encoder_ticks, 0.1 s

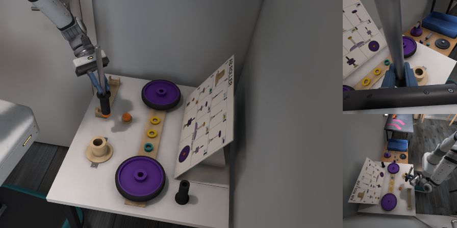R joints -71 31 118 -57 70 -31, 358 319 234, 65 -51 -55, -62 -78 -1, 17. Torso joints 479. Camera 729 -376 952, -13 67 -73, 96 26 7
1244,2396,3395,1403,2849,1700,17,479

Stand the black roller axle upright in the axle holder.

1246,2390,3405,1400,2844,1703,0,480
